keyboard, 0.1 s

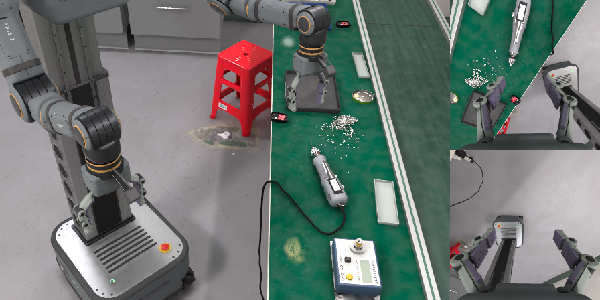R -215 773 673, 0 100 0, -76 0 -65, 106. L 231 797 1107, 3 99 -12, -89 -3 -45, 78. Camera 1787, 1 66 75, 100 -1 0

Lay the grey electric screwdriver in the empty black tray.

L> d12 f1 s18 k2 e2 l1
